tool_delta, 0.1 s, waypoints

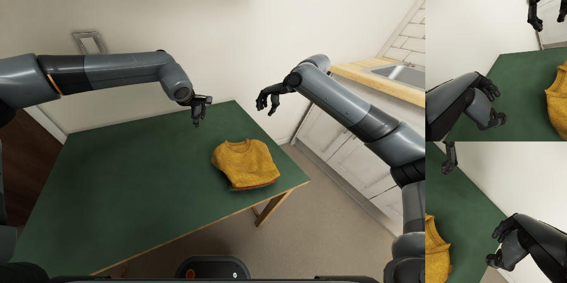R 231 349 532, 1 100 0, -53 1 85, 37, tips 17 20 124, 26 73 125, 6 74 125, -15 74 121. L -57 355 470, 0 100 0, -21 0 -98, 37, tips 17 -20 123, 26 -73 124, 6 -73 125, -15 -74 121. Base. Head 0 46. Camera 525, 0 72 70, 100 0 0

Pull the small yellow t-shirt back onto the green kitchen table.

R502502503507505503505t500497500i500503500m500503500r500503500 L503498504494505496505t500503500i500497500m500497500r500497500 B500500500 E499500
